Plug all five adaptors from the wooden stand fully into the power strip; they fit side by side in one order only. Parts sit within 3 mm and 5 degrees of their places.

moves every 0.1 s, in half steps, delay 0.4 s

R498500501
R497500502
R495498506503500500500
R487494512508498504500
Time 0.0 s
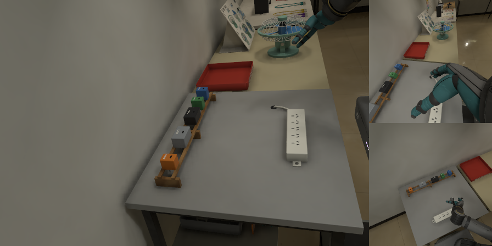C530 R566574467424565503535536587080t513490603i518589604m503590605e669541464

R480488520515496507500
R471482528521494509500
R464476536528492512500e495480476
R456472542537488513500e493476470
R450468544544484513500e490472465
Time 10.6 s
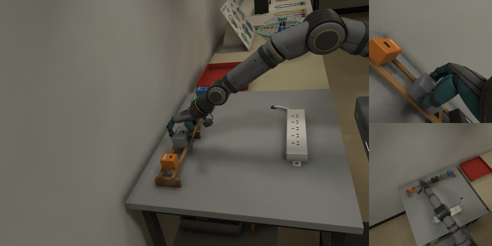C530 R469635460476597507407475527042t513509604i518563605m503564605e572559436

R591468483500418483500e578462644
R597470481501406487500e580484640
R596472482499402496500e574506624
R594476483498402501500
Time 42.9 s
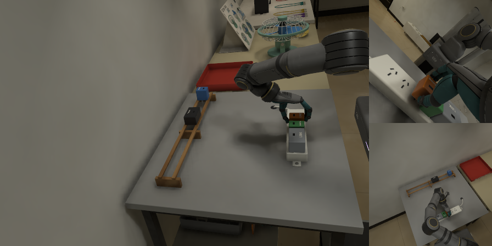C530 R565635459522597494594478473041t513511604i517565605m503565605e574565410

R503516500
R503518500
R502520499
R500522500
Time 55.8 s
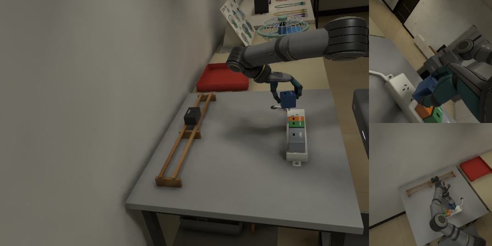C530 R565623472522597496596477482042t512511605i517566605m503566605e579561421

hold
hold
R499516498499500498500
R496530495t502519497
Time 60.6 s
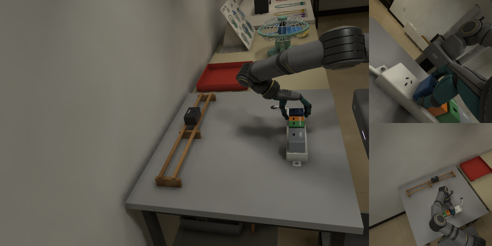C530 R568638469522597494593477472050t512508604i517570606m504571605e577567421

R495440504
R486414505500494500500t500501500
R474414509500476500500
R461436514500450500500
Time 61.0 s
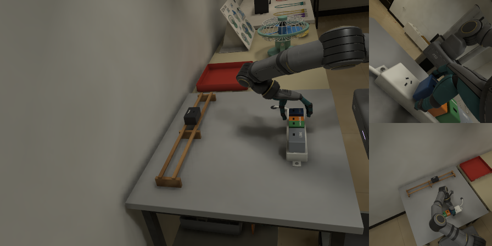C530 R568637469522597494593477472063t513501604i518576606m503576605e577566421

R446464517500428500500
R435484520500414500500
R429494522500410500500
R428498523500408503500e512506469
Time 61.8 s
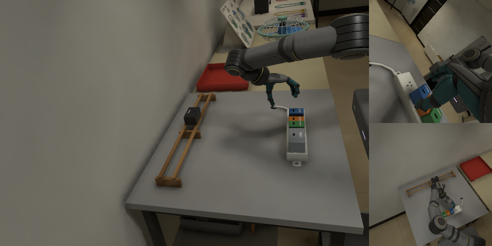C530 R555621473522597505594478524062t513502604i518576606m503576605e581560417

R426502527493408508500
R424502528492408506500
R424502528492408506500
R422502529489408505500
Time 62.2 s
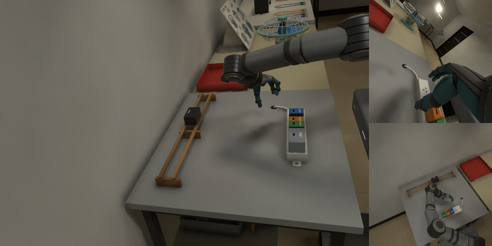C530 R543621478514598512571481568062t513502604i518576606m503576605e584558413

R421504531488408504500
R419506532488408501500
R418506533488408501500
R418508533490408500500
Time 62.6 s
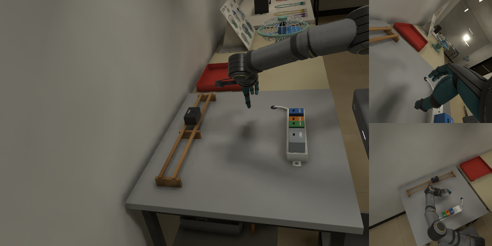C530 R530622482505599512528487595062t513502604i518576606m503576605e587553413

R415508533494408502500
R410508533498408504500
R409508535501408509500
R407510536505408511500
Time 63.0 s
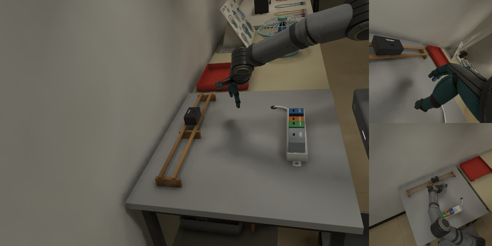C530 R517623486501600506477494597062t513502604i518576606m503576605e587547423

R406508537509414519500
R406508537512420526500
R419504535511434529500
R437500529510450527500
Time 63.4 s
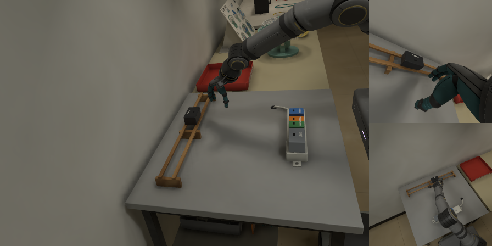C530 R502625491498600504432495573062t513502604i518576606m503576605e584544441

R461498521505470521500
R479498513502484513500
hold
hold
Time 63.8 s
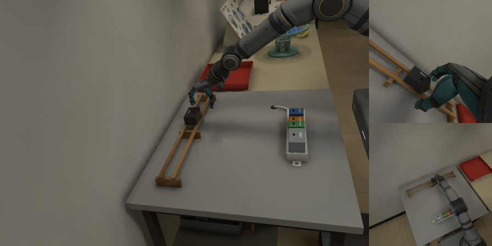C530 R487627496484598507409483537062t513502604i518576606m503576605e585549463

hold
hold
R491510504
R485522506500500503500
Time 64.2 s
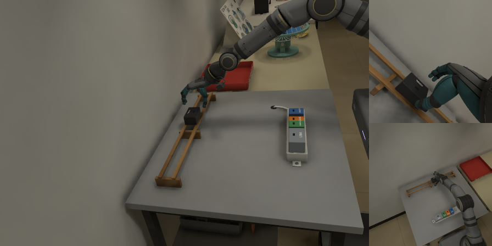C530 R483627498477597507407476527062t513502604i518576606m503576605e586551469

R483536507
R488544507t500503500i500498500m500497500
R494546505t500506500i500496500m500495500
R497540502m500495500
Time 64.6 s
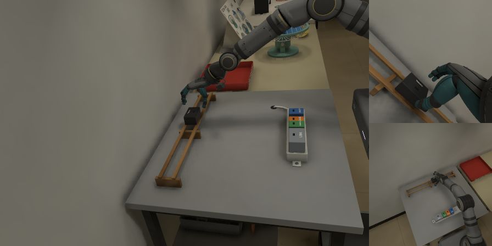C530 R483627499476597507407475527062t513502604i518576606m503576605e585553470

R498526501t500505500i500496500m500495500
Rt500505500i500496500m500495500
Rt500505500i500496500m500495500
Rt499500500i500496500m500495500
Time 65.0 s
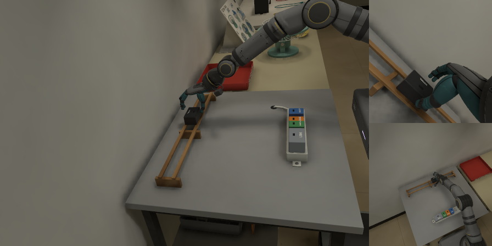C530 R481634499475597507407474527055t513505604i518574606m503573605e583558471

Rt500499500i500495500m500500499
Ri500495500
Ri500495500m500501500
Rt500507500i500497499m500497500
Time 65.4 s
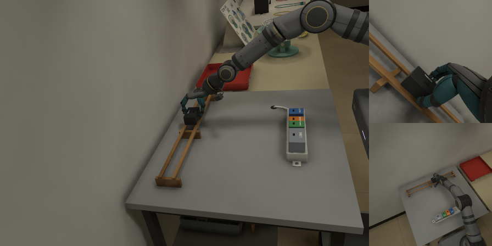C530 R480637499475597507407474527046t513509604i518568606m503567606e582559471

Rt501515499i499493499m500495500
Rt501520497i499490498m500493499
R500488500i499489498
R500468500t501519497i500487498m500493499
R510450497499508498500
R528442494497522492500
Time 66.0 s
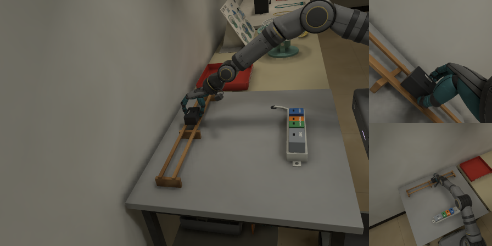C530 R481637499475597507407474527043t513510604i518566605m503566605e582559471

R552448487493542488500
R578458485493564483500
R593464484492582486500
R599464487494592492500e503488317
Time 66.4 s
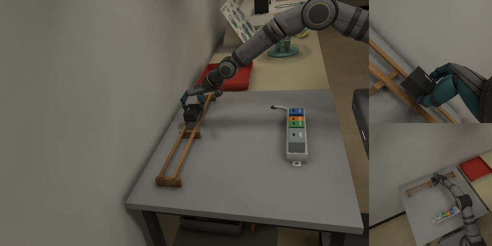C530 R482631499477597507408476531042t513511605i518565605m503566605e583554468

R597464486498598497500e508512331
R594468486502598499500
R591472483506598501500
R590476481508598501500
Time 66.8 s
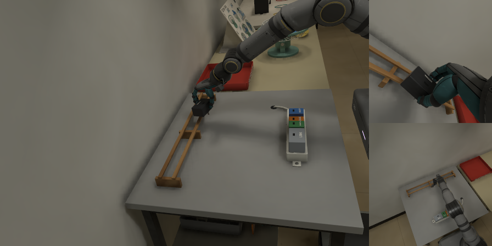C530 R496627496489599509425486565042t513511605i518565605m503566605e582547442

R589480482510598503500
R587484483510598500500
R585488485509598499500
R584492483508596497500
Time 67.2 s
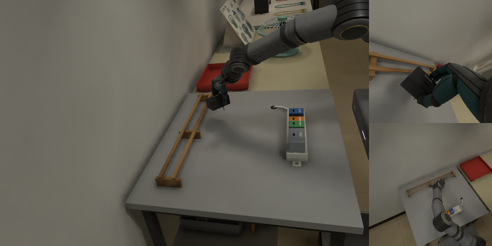C530 R511623494495599513469486594042t513511605i518565605m503566605e584552421

R584494483508596497500
R583494484506596495500
R582496487506598495500
R582496487505598494500
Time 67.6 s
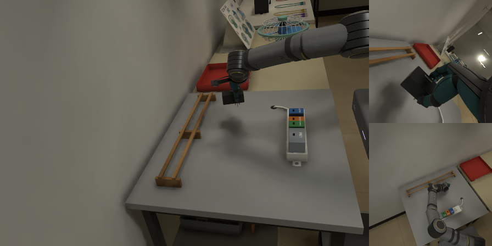C530 R526621491504598518522482596042t513511605i518565605m503566605e583560414

R581498488504598495500
R581498488502596493500
R583500489501596494500
R587504486499596496500
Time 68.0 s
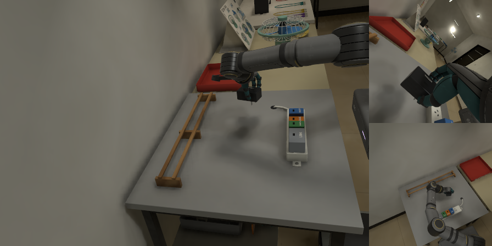C530 R539620488515598517568478570042t513511605i518565605m503566605e580565416

R593510482499596498500e490502527
R601516476498592501500
R597520474500580503500
R579518477500562503500e508472504
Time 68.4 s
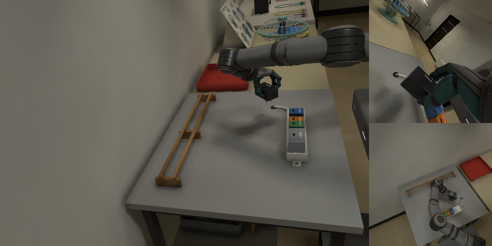C530 R553620486523597507593476526042t513511605i518565605m503566605e577566423

R554514483500542503500e509470506
R530508490e506476508
R515502497500510500500
R504500499
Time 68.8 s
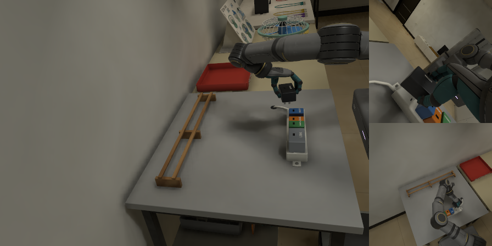C530 R568623481522597496596477482042t513511605i518565605m503566605e577564424

hold
hold
R499516498
R496530495502502499500
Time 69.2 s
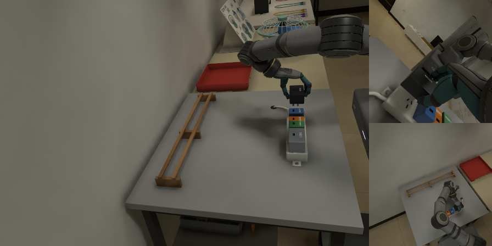C530 R572624480521598494593478472042t513511605i518565605m503566605e577561425

R494542492
R494542492
R495532494
R498524497
R500516500
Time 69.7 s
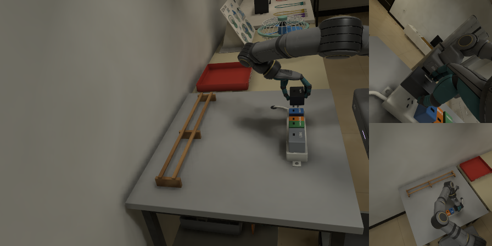C530 R571627480522597494593478471042t513511605i518565605m503566605e577563425

R500512500
R500510500
R500510500
R501508502
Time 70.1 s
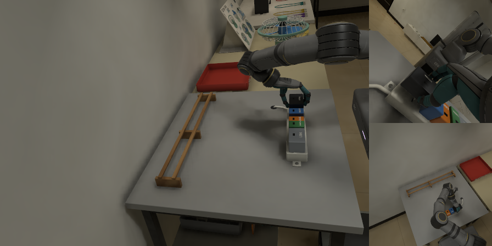C530 R570633478522597495593477471042t513511605i518565605m503566605e576566425

hold
hold
hold
Rt501523496i499486498m501492498
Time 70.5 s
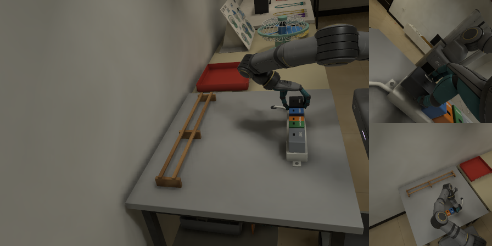C530 R570634478522597495593477471042t513511605i518565605m503566605e576566426

R498504501t502532491i499480495m501488496
R500508500t502533491i499479495
R501512502t502534490i499478494m500487496
R501514502m500487497
R501516502
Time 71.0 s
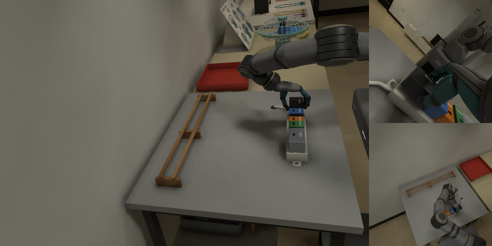C530 R571635478522597495593478471042t513511605i518565605m503566605e576566426

R500516500
R500516500
R500518500
R500520500
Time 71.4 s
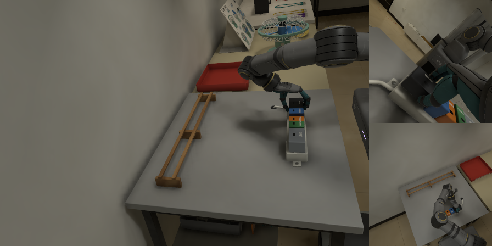C530 R570636478522597495593478471041t512511605i517564605m503565605e575567426

R500522500
R500524500
R500522500
R500524500
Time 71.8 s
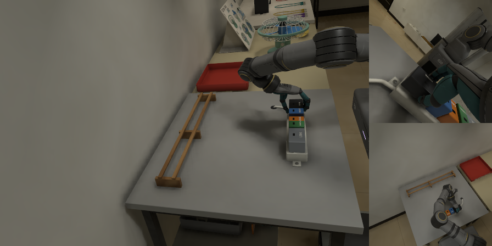C530 R570638479522597495593478471041t512511604i517565605m503565605e575568426

R500526500
R498498501
R500498500
hold
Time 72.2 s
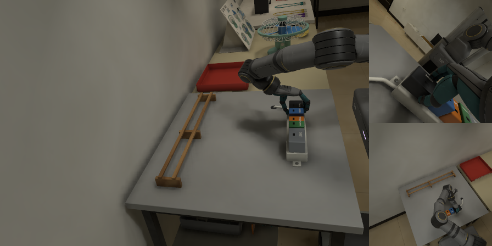C530 R570639479522597495593478471041t512512604i517565605m503565605e575569426

hold
hold
hold
R502500499t502522495i500485497m500491498
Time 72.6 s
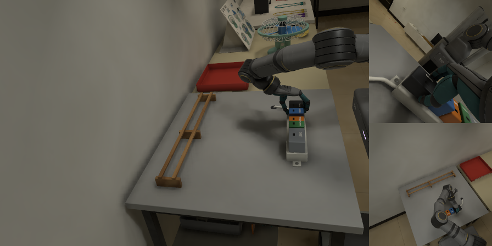C530 R570639479521598495593478471041t512512604i517565605m503566605e575568426

Rt500505500i500496500m500498500
Rt500499500i500501500m500501500
Rt500499500i500502500m500502500
Rt500499500i500502500m500502500
Rt500499500i500502500m500503500
Rt500494500i500506500m500506500
Rt500491500i500510500m500509500
Rt501493500i501507500m500506500
R500486503t501498500
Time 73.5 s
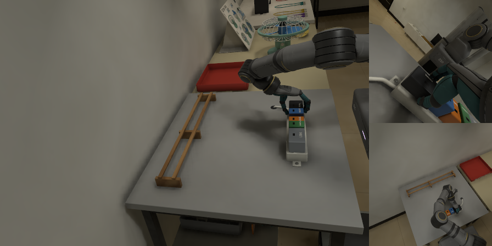C530 R570639478522597495593478471047t512508604i517568605m503568606e575568426

R500464503
R506432501
R513404498i500501500m501502500
R534394492498500501500t500494500i500507500m501507500
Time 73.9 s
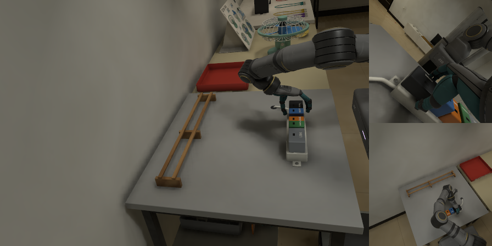C530 R570638478522597495593477471062t512501604i518576606m503576606e575568426

R557400486t500489499i500512499m500512500
R563420484497502502500t500489499i500510499m500511500
R557444486i500506499
R537466490
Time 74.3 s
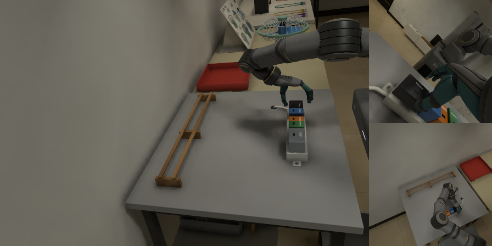C530 R572625478521598495593478471066t513500604i518578606m504578606e578560424

R521484495
hold
hold
hold
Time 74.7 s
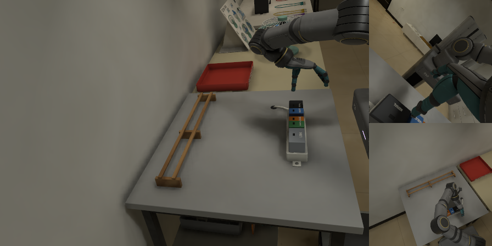C530 R581614475520598493593479471080t513489603i518589604m503589606e585551419

hold
hold
hold
hold
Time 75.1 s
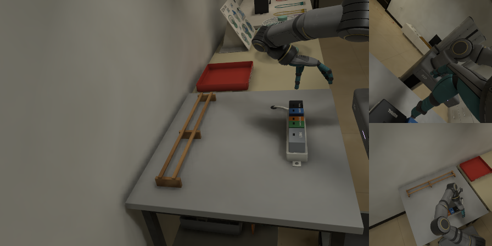C530 R582614475520598493593479471080t513489603i518588605m503589606e586551419

hold
hold
hold
hold
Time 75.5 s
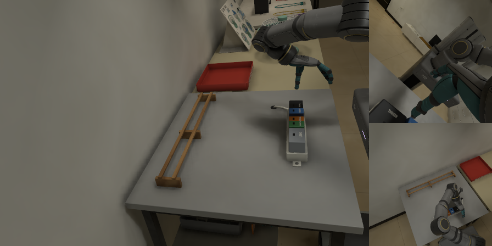C530 R582614475520598493593479471080t513489603i518588605m503589606e585551419

hold
hold
hold
hold
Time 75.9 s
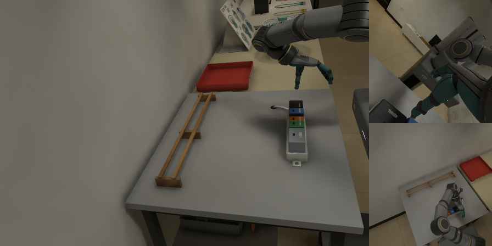C530 R582614475520598493593479471080t513489603i518588605m503589606e585551419

done
